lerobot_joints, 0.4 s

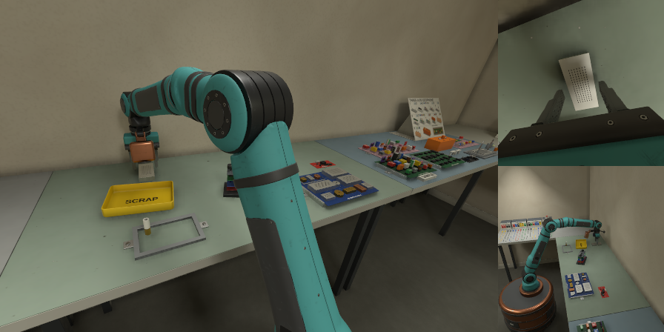R joints -2 25 80 0 75 -162, 895 36 39, 0 0 -100, -27 -96 0, 65. Base. Camera 80 245 436, 67 -60 -44, -64 -77 8
{"j1.pos": -2.5, "j2.pos": 24.7, "j3.pos": 79.7, "j4.pos": 0.0, "j5.pos": 75.4, "j6.pos": -161.6, "grip.pos": 59, "forward.pos": 0.0, "left.pos": 0.0, "turn_left.pos": 0.0}

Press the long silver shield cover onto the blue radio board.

{"j1.pos": -2.4, "j2.pos": 25.2, "j3.pos": 81.1, "j4.pos": 0.0, "j5.pos": 73.6, "j6.pos": -161.7, "grip.pos": 59, "forward.pos": 0.0, "left.pos": -0.1, "turn_left.pos": 0.0}
